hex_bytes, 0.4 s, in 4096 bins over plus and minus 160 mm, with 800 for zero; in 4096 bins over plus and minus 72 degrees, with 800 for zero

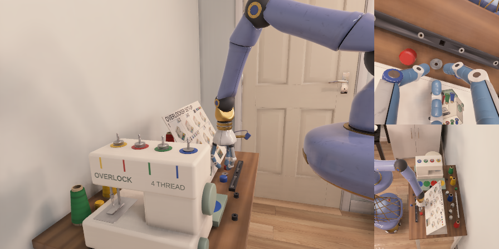R 135 370 856, 0 100 0, -49 0 -87, 27, tips 0 -22 146, 19 10 147, -19 11 146. Base. Camera 414, -1 23 97, 100 4 0

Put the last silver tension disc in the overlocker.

80B7FC885800800800CF2800800800800800800800800800800800800
